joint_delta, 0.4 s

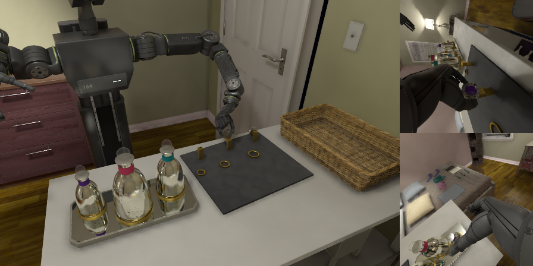R joints 152 80 -120 136 -99 80 -38, 443 -266 376, 55 57 -61, 44 -82 -37, 81, tips 13 -10 103, 18 89 104, 3 90 105, -11 90 102, -24 88 86. L joints 102 89 -127 100 145 -36 -135, 468 393 85, 64 -2 -77, 2 100 -1, 23, tips 13 -15 104, 13 -63 105, 5 -38 53, -8 -36 47, -18 -35 43. Torso joints 704. Base. Camera 1203 -150 673, -73 41 -55, 49 87 0

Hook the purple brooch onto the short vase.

L508495514557422528600485t500488498i501512498m500500500r500500500l500500500 B500500500
